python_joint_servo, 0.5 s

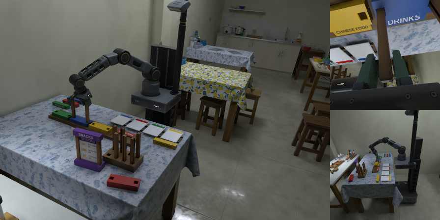R joints 22 54 63 -9 84 -20, 538 -219 186, -38 -1 -92, 1 -100 1, 28. Torso joints 553. Base. Camera 1620 806 839, -83 -36 -42, -43 90 8
arm.servo_j([0.377, 0.949, 1.093, -0.149, 1.464, -0.341])
arm.gripper.move(0.028)
torso.move(0.553)
base.move(0.000, 0.000, 0.000)

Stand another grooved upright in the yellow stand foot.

arm.servo_j([0.373, 0.879, 1.060, -0.155, 1.562, -0.373])
arm.gripper.move(0.034)
